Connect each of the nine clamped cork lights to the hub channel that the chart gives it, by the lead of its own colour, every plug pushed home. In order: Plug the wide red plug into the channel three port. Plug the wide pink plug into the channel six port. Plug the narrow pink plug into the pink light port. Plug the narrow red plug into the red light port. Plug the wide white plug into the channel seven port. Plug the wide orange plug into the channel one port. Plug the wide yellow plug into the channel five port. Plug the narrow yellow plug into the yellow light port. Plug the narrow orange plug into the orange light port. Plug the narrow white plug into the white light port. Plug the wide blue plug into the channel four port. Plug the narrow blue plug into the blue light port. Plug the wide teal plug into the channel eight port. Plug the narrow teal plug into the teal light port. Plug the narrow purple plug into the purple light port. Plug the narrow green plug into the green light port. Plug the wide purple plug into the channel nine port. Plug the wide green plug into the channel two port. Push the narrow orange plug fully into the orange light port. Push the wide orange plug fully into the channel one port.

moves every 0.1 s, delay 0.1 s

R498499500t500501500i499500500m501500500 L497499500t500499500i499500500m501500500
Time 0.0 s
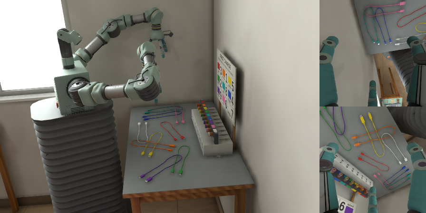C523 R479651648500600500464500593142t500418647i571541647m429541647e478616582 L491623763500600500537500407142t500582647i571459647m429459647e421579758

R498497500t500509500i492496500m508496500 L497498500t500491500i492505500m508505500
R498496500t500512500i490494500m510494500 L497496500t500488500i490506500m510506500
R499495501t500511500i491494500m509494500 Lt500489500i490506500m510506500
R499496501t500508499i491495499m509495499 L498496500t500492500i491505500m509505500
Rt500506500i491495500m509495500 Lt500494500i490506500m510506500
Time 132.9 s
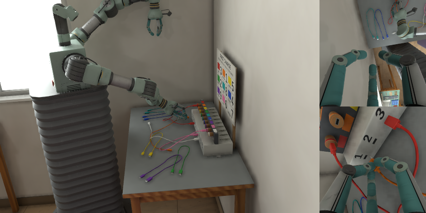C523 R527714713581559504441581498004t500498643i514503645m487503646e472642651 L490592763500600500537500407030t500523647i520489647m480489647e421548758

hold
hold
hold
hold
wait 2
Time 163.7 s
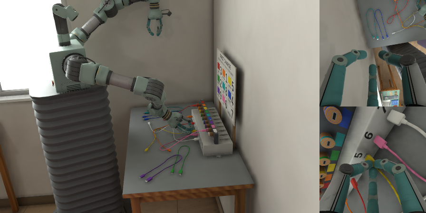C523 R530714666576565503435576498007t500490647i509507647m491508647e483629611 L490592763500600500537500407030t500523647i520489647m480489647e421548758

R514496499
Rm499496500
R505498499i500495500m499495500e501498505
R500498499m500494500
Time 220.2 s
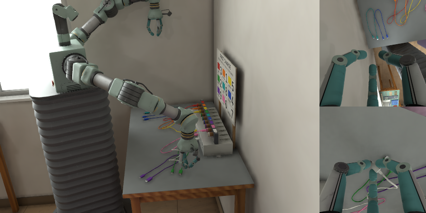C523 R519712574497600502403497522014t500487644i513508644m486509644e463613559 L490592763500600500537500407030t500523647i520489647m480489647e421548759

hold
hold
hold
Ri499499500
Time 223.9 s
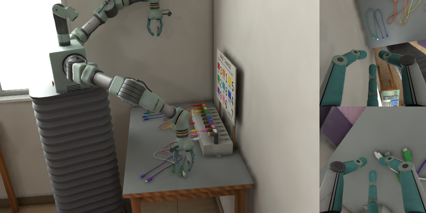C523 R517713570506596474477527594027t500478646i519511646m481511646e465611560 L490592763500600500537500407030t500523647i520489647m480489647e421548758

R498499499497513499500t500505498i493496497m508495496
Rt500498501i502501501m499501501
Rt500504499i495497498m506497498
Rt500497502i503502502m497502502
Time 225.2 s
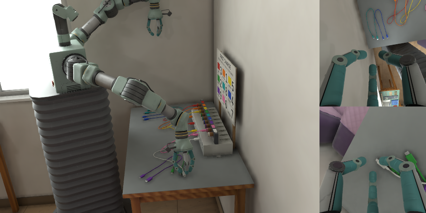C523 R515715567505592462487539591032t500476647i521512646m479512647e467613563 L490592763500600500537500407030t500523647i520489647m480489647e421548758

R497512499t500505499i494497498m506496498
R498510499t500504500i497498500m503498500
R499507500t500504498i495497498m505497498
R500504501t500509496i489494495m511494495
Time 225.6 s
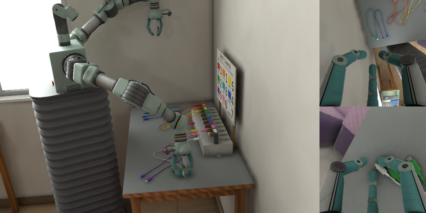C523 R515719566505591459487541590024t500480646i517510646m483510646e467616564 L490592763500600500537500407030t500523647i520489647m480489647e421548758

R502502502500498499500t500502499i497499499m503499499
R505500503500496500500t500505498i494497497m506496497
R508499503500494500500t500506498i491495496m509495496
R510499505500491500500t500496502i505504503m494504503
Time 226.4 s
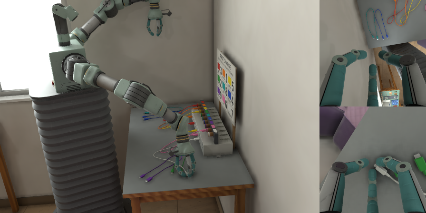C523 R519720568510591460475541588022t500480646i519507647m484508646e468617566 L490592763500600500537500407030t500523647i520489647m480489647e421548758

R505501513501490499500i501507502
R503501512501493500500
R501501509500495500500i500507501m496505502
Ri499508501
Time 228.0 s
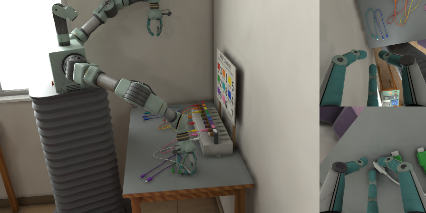C523 R522719572515591461465541584024t500480647i517510647m482510647e469618567 L490592763500600500537500407030t500523647i520489647m480489647e421548758

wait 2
R496503503503503500500m497506502
R493504504505505500500
R492504505506506501500m497507502
R492504507505505501500
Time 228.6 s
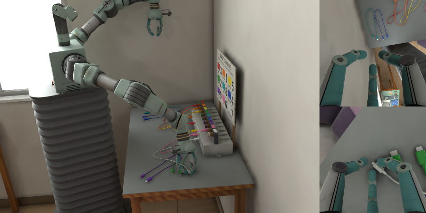C523 R521719572514592464468539587023t500480647i515510646m482509647e468617566 L490592763500600500537500407030t500523647i520489647m480489647e421548758

R493503509504504502500i502507502
R493503510503503502500
Ri504507503m498509502
Ri505507503
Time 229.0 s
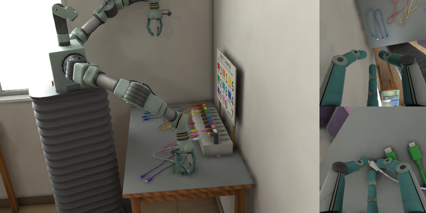C523 R520720574512594467471535589022t500480647i514510646m482508646e468617566 L490592763500600500537500407030t500523647i520489647m480489647e421548758

Ri506507503
Rm498510502
Ri507507503
Ri508507504
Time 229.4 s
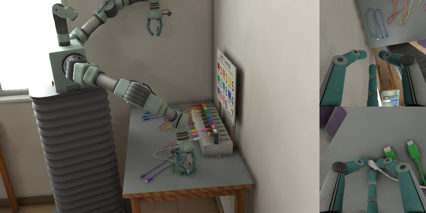C523 R520720575511594467471535589022t500480647i514510646m483509646e468617566 L490592763500600500537500407030t500523647i520489647m480489647e421548758

R497502503m498510503
R497498502i508507504
R496495502503501501500i509507504m497509503
R497495500515502506500
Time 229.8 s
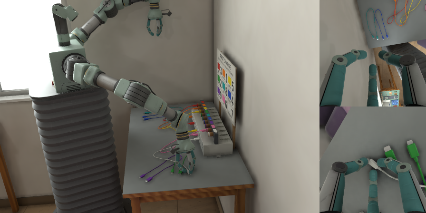C523 R520719575511594468471533590027t500480647i518512648m483514648e468617566 L490592763500600500537500407030t500523647i520489647m480489647e421548758

R498497498529503510500i507505502m497505502
R501499496536504512500i504503501e485514486
R502499497530503508500i502501500m499502500e489518491
R502500499i498497499m500497499
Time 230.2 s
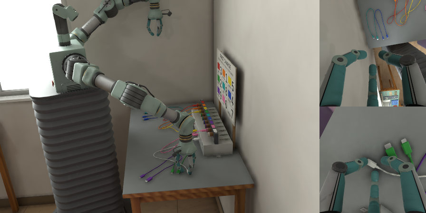C523 R519719575499600497473503596034t500480647i523516649m481518649e464619561 L490592763500600500537500407030t500523647i520489647m480489647e421548758

R500503500i495495498m501493498
R499507501t500501500i495495498m502493498
R498510501
R498511502t500501500i497498499m502497499
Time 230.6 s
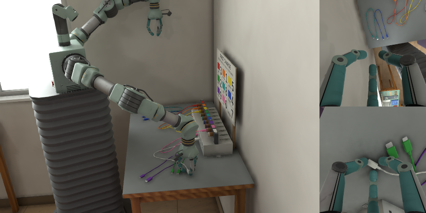C523 R520720575499600504474496596025t500480646i518511647m482511647e463621561 L490592763500600500537500407030t500523647i520489647m480489647e421548758

Rt500505498i492495496m507495496
R498508503i492495496
R498503504m506496497
R497497504t500503500i495497498m504498499
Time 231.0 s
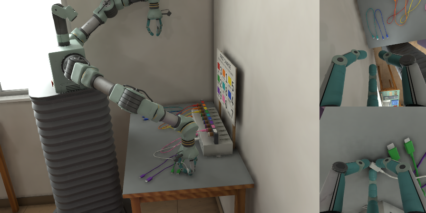C523 R520721574499600503474497596014t500485644i513507644m487507644e463622561 L490592763500600500537500407030t500523647i520489647m480489647e421549758

R497491504t500503500i495497498m505498498
R497486503t500503499i494497497m506498497
R498482501t500504499i492496497m507496497
R498482500t500505498i491496496m508496496
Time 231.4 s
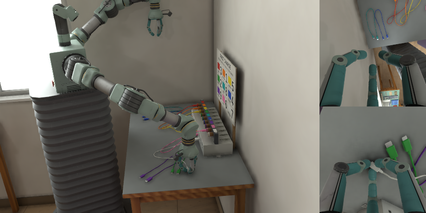C523 R520718575499600504473496596011t500487644i512506644m488506644e463620560 L490592763500600500537500407030t500523647i520489647m480489647e421548758

Rt500505498i490496495m509496496
Rt500504498i490496495m510496495
Rt500503499i489497494m512496494
Ri488497494m513496493
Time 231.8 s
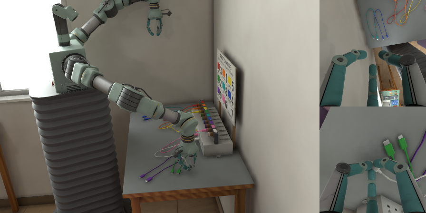C523 R520716575499600504473496596006t500491642i511503644m488504644e462619559 L490592763500600500537500407030t500523647i520489647m480489647e421548758

Rt500503499i487496493m514496493
Rt500504498i485496492m515495492
R496495502500499500500i484496491m516495491
R491489506500496500500t500505497i483495490m517495490
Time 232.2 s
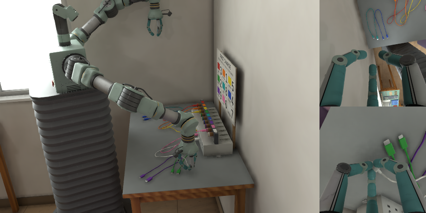C523 R520715575499600504473496596006t500492642i511503644m488504644e462619559 L490592763500600500537500407030t500523647i520489647m480489647e421548758

R484481512498491499500
R476472519494481498500
R471466525490472496500i483496490
R472465528486466494500m518495490
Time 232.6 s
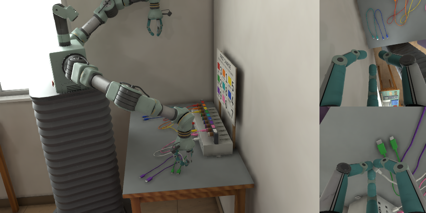C523 R514709580500600499458501591005t500492642i511503643m488504643e458614554 L490592763500600500537500407030t500523647i520489647m480489647e421548758

R476466530485463492500i482496490
R483470531485462490500
R490472533486462488500
R497475536488461486500i482497491
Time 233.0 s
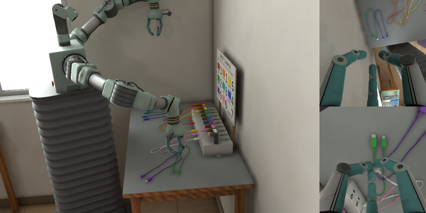C523 R509700589513598485427519565005t500492642i511503643m488504643e457611552 L490592763500600500537500407030t500523647i520489647m480489647e421548758

R504476540490461484500
R511478543492461482500m518496490
R518480546495462481500i482497490
R527484547498463481500
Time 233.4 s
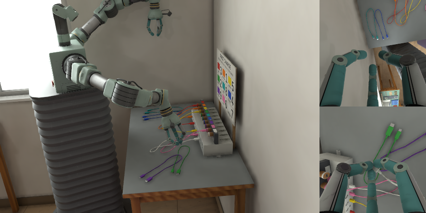C523 R512693601536592486412539527005t500492642i511504644m488504643e458611553 L490592763500600500537500407030t500523647i520489647m480489647e421548758

R537490546500466483500m519496490
R546498541501475487500e520507522
R551506533500484492500t500504498i481497490e526508530
R550512523m519496489
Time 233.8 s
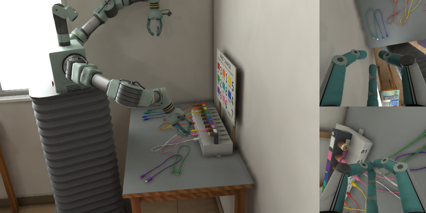C523 R526691615552585500415552500005t500492642i511504644m488504644e463613559 L490592763500600500537500407030t500523647i520489647m480489647e421548758

R544515515
R534514508
R523510503
R512505501501500499500
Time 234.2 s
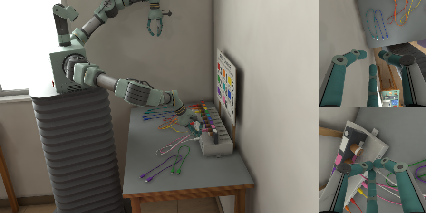C523 R540697618553585501415553498005t500492642i511504644m488504644e469616566 L490592763500600500537500407030t500523647i520489647m480489647e421548758

R505501500i481497489m520496489
Rt500503498
hold
hold
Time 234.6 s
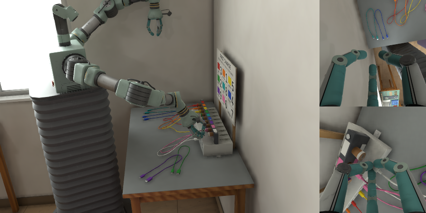C523 R541697618554584502416554498005t500492642i511504644m488504644e469617567 L490592763500600500537500407030t500523647i520489647m480489647e421548758

R504496501m520496488
R508494500500499500500t500503499i480497489
R510494500
R508496500
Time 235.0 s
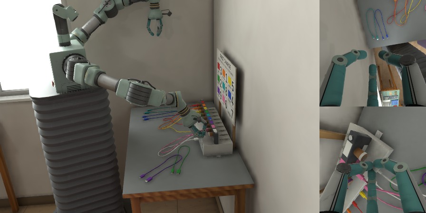C523 R543696618553584502416554498005t500492642i511504644m488504644e470616568 L490592763500600500537500407030t500523647i520489647m480489647e421548758

R506497500
R505498501m521496488
R504498501t500502499
R504498501
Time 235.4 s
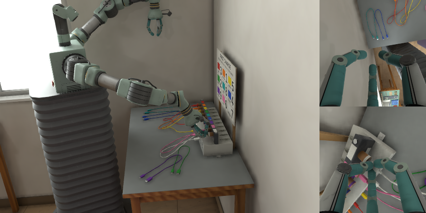C523 R545696618553585502416553497005t500493642i511504644m489504644e471616569 L490592763500600500537500407030t500523647i520489647m480489647e421548758

hold
Rt500501499i480497489m520496488
Ri480497489m520496489
hold
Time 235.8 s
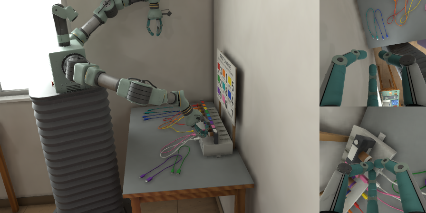C523 R545696618553585502415553497005t500493641i511505644m489505644e471616569 L490592763500600500537500407030t500523647i520489647m480489647e421549758

Rm520495488
hold
R501499500499500497500t500502499i476494485m524493484
R502499500500500489500t500504498i473492482m527491481
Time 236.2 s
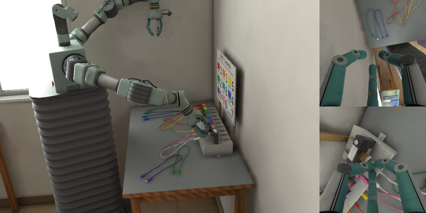C523 R545696618554584502416554497005t500494641i511506644m489506644e471616569 L490592763500600500537500407030t500523647i520489647m480489647e421549758

R502500500500500479500t500505498i472492481
R502500500501500471500m527491481
R502500500502500467500t500504498
R504499501502500465500
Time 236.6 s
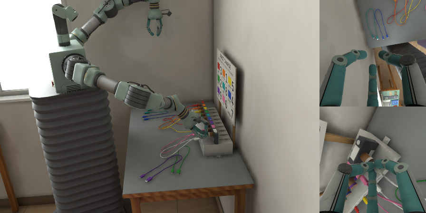C523 R546697618572569502431572497004t500495641i511506644m489506643e467622566 L490592763500600500537500407030t500523647i520489647m480489647e421549758

R506498501502500466500t500503498i473492482m526492482
R505499502502500475500t500507495i478488485m523490485
R506497502
R507496502501500492500t500506496i478489485
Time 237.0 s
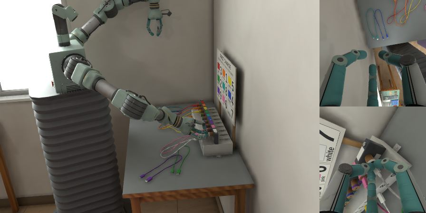C523 R547697618588547503453588499002t500497639i511504643m488503643e464631566 L490592763500600500537500407030t500523647i520489647m480489647e421549758

Rt500507496i476489484m524490485
R503496501
R498495501
R496495501t500507496
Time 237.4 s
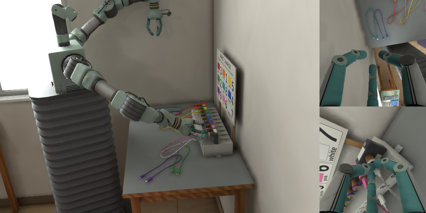C523 R546696618590544503456590499001t500498639i511503643m489503643e463632566 L490592763500600500537500407030t500523647i520489647m480489647e421549758

R495496501i476489484m524490484
hold
R497496501m524490484
Rt500502499i482494490m517494490
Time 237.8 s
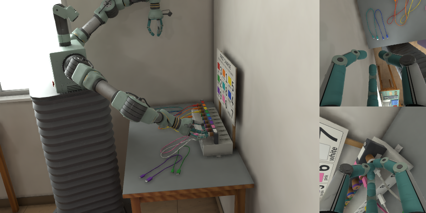C523 R546696618590544503456590499001t500497640i511503644m489502644e463632565 L490592763500600500537500407030t500523647i520489647m480489647e421548758

Rt500490504i497502499m503502499
Rt500481506i507508502m493508502
Rt500480506i509509502m491509502
Ri509509502m491510503
